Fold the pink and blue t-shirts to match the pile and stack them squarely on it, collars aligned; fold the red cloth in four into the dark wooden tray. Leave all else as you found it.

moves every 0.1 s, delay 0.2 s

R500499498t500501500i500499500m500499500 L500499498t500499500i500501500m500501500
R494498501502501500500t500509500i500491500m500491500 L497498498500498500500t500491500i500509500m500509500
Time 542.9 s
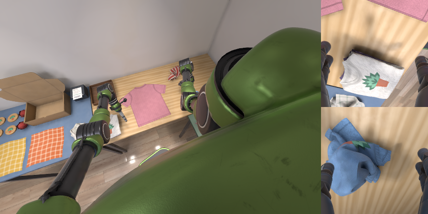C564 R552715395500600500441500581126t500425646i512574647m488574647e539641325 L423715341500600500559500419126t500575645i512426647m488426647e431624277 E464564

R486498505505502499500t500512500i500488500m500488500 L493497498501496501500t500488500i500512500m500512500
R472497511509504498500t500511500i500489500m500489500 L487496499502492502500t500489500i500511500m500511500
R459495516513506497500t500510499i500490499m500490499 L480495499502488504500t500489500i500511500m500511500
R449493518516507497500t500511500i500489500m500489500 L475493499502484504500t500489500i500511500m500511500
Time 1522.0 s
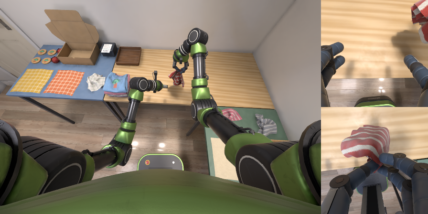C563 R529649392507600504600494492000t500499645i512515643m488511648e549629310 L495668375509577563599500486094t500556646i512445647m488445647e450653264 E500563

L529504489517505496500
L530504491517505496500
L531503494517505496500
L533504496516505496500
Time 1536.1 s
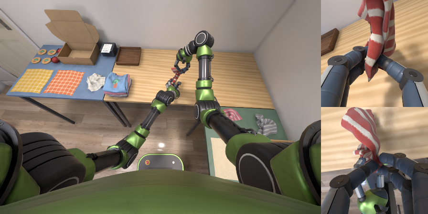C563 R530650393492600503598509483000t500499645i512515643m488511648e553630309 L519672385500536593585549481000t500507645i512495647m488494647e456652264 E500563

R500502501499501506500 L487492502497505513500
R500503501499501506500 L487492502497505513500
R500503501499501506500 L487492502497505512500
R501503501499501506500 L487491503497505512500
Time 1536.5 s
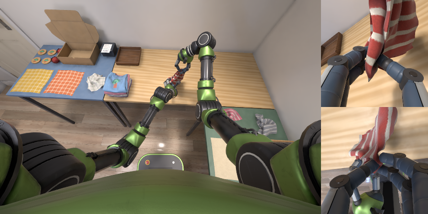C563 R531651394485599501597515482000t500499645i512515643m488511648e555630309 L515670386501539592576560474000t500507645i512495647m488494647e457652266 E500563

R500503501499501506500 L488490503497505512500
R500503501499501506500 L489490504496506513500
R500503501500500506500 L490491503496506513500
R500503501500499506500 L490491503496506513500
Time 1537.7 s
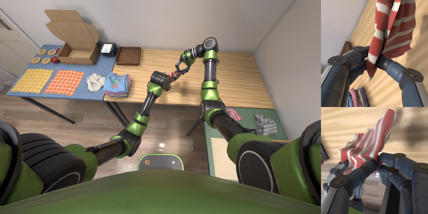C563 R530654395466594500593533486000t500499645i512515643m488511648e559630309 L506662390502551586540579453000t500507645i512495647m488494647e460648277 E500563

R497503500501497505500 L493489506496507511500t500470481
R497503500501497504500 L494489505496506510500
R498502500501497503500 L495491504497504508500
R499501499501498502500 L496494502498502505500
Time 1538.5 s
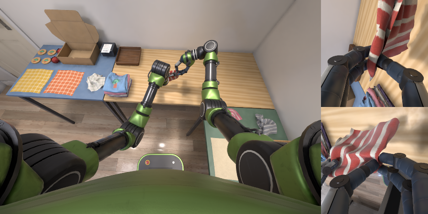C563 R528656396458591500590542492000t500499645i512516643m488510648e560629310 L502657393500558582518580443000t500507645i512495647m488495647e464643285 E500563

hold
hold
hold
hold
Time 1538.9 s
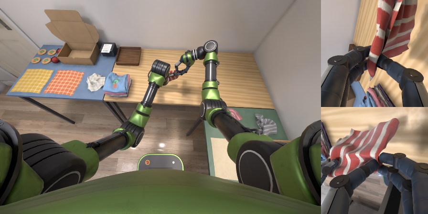C563 R528656396458591500590542492000t500499645i512516643m488510648e560629310 L502657393500558582518580443000t500507645i512495647m488495647e464643285 E500563

hold
hold
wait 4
B502502500
B507508500
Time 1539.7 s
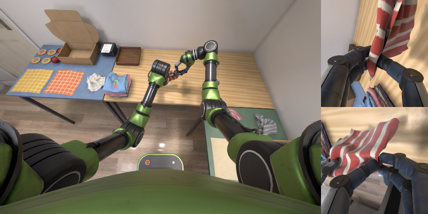C563 R528656396458591500590542492000t500499645i512516643m488510648e560629310 L502657393500558582518580443000t500507645i512495647m488495647e464643285 E500563

B514515500
B521523500
B528530501
B534536501
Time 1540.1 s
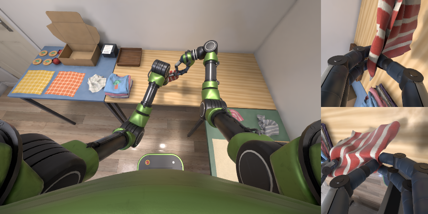C563 R527656397457590500590542492000t500499645i512516643m488510648e559629310 L502656394500558582518581443000t500507645i512495647m488495647e463643286 E500563

B538541500
B542546500
B545550501
B548552501
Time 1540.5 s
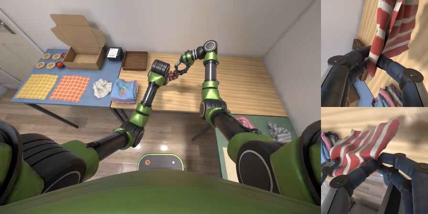C563 R527656396458591500590542492000t500499645i512516643m488510648e562629308 L502657393500558582518580443000t500507645i512495647m488495647e466643283 E500563

B549553501
B550553501
B549553501
B547551500
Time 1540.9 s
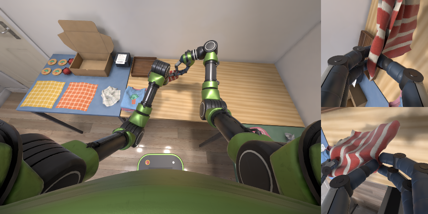C563 R528656396458591500590542492000t500499645i512516643m488510648e563629307 L502657393500558582518580443000t500507645i512495647m488495647e467643283 E500563

B544548500
B540543501
B535538501
B530533500
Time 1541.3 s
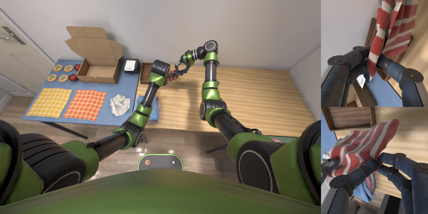C563 R528656396458591500590542492000t500499645i512516643m488510648e563629307 L503657393500558582518580443000t500507645i512495647m488495647e467643283 E500563

B525527500
B518520500
B511512500
hold
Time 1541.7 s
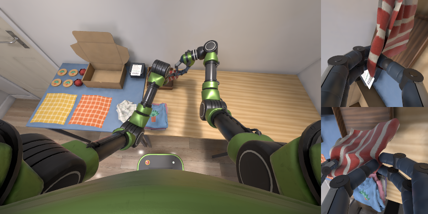C563 R528656396458591500590542492000t500499645i512516643m488510648e562629308 L503657392500558582518580443000t500507645i512495647m488495647e466643283 E500563

hold
hold
hold
hold
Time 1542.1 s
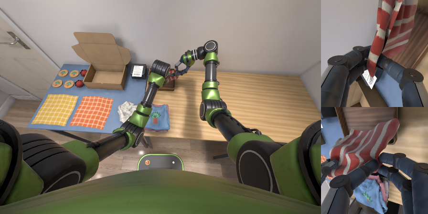C563 R528656396458591500590542492000t500499645i512516643m488510648e560629309 L502656392500558582518580443000t500507645i512495647m488495647e464643285 E500563

hold
hold
hold
hold
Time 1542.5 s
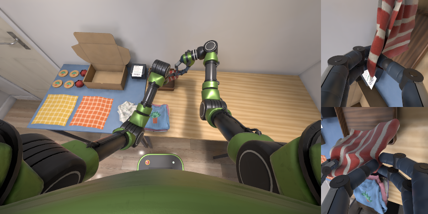C563 R528656396458591500590542492000t500499645i512516643m488510648e560629310 L502657393500558582518580443000t500507645i512495647m488495647e464643285 E500563

hold
hold
hold
R499499499500500500500 L499499499
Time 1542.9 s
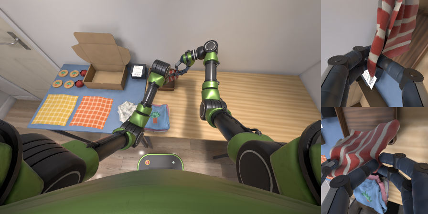C563 R528656396458591500590542492000t500499645i512516643m488510648e560629310 L502657393500558582518580443000t500507645i512495647m488495647e464643285 E500563

hold
hold
hold
hold
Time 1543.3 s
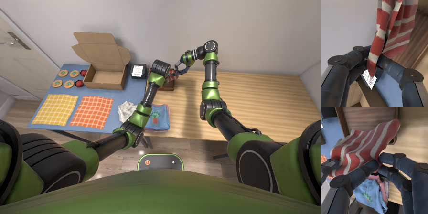C563 R528656396457590500590542492000t500499645i512516643m488510648e560629310 L502657393500558582518580443000t500507645i512495647m488495647e464643285 E500563

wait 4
R498499501501500499500 L497499502
R495500504502500498500 L494499505
R491500508504500497500 L491499510
R489500511505500497500 L488499513500501501500
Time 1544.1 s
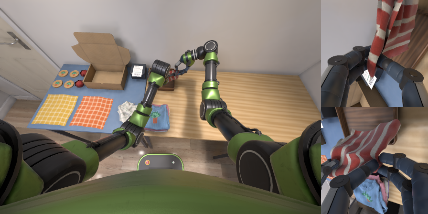C563 R528656396457590500590542492000t500499645i512516643m488510648e560629310 L502657393500558582518580443000t500507645i512495647m488495647e464643285 E500563

R487500513506500496500 L486500516
R487500514507500496500 L485500516
R487500515507500496500 L486500517
R488500515507500496500 L486500517501501501500
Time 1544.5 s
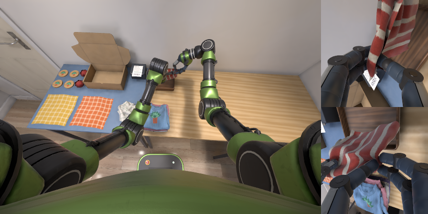C563 R525656400460591504591540494000t500499645i512516643m488510648e558628311 L499657397500558582517580443000t500507645i512495647m488495647e463642288 E500563

R488500515507500496500 L487500517
R489501515507500496500 L488500517
R490501516507500496500 L488500518
R491501516507500496500 L489500518500501501500
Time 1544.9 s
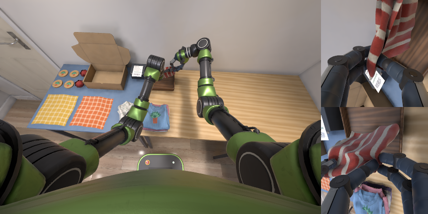C563 R520657405463592511593537497000t500499645i512516643m488510648e556626313 L495657402500558582516581443000t500507645i512495647m488495647e462640291 E500563

R492501516507499496500 L490501518
R493502516507500496500 L491501518
R494502516507500496500 L492502518
R494503517507501496500 L493502519501500500500
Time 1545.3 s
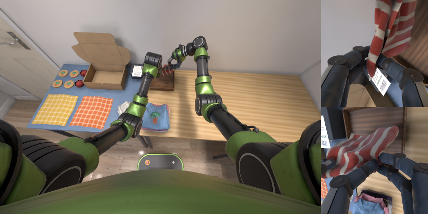C563 R517657410467593517594534500000t500498645i512516643m488510648e553624315 L492658408500558582514581443000t500507645i512495647m488495647e462638295 E500563

R495504518507501496500 L493502520502500500500
R495505518506501495500 L493504520
R495505518506501495500 L493505520502500500500
R495506518506501495500 L493507520502500500500
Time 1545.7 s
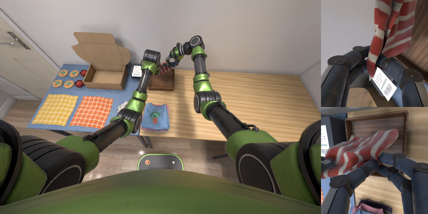C563 R515658416470592524595531502000t500498645i512516643m488510648e552622317 L490659415500557582514581443000t500507645i512495647m488495647e462635299 E500563

R496508517507501496500 L493507519
R497509516507501496500 L494508517502500500500
R497511513506501496500 L495510514502500500500
R498512511505501497500 L496511513
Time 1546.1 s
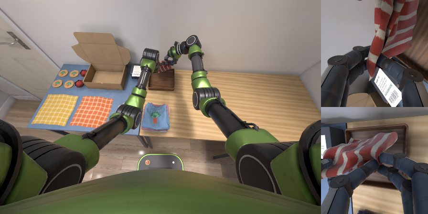C563 R513660423474592530596526503000t500498645i512516643m488510648e550618320 L488661422500556583514582445000t500507645i512495647m488495647e462632303 E500563

R499514510504501498500 L496514511502500500500
R500516508504501499500 L497516509502500500500
R501516506 L498516506
R502514504 L498513504502500500500
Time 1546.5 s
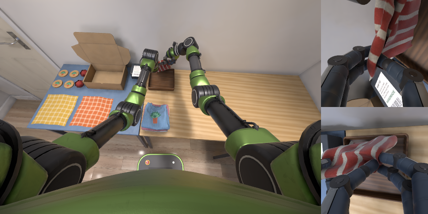C563 R512664427477591535597523504000t500498645i512516643m488510648e549616321 L487665426501555584514583446000t500507645i512495647m488495647e461630306 E500563

R502509502 L499508502
R502504500
R502501498501500499500
hold
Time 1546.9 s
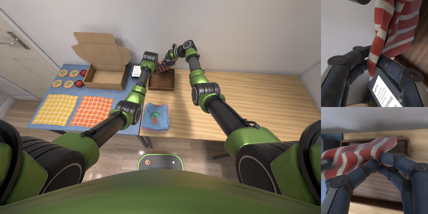C563 R512669429477590537597523504000t500498645i512516643m488510648e548613323 L487669428501553585514584447000t500507645i512495647m488495647e461629307 E500563

hold
hold
R502502498 L498501498
R502505497 L497504497499500500500
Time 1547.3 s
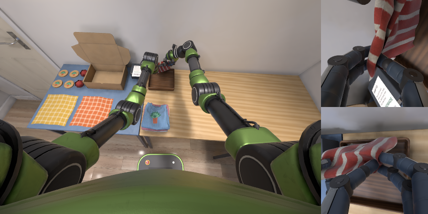C563 R512669429477590538597523504000t500498645i512516643m488510648e548614323 L487670429501553585514584447000t500507645i512495647m488495647e461629307 E500563

R502508494 L496507494
R502510492500501499500 L496509492498499500500
R502511489499501499500 L496510489498499500500
R502511488 L497509488498499500500
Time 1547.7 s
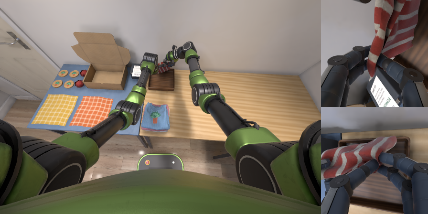C563 R512671429477590538597523504000t500498645i512516643m488510648e548614322 L487671428501554584514583446000t500507645i512495647m488495647e461629306 E500563

R502511486498500499500 L497509486498500500500
R502510486498500499500 L497509486498500500500
R502510485497500499500 L497510485497500500500
R502510485497501499500 L497509486
